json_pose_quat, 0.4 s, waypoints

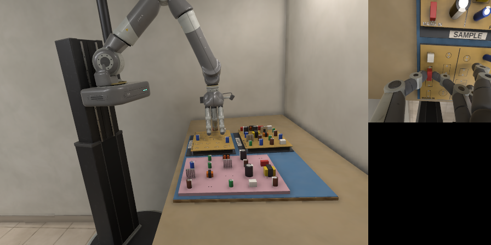R 477 208 72, 0 0 -100, 30 -95 0, 8, tips 0 -17 176, 30 106 171, 0 14 178, -30 106 171. Base. Camera 780 -785 381, -42 87 -26, 91 40 -10
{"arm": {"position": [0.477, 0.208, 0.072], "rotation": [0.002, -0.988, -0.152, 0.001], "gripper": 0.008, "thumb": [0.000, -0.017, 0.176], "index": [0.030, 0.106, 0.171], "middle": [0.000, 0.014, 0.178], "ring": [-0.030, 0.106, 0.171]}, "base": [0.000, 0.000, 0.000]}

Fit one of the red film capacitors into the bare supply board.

{"arm": {"position": [0.476, 0.207, 0.070], "rotation": [0.001, -0.988, -0.152, -0.002], "gripper": 0.000, "thumb": [0.000, -0.014, 0.174], "middle": [0.000, 0.008, 0.176]}}
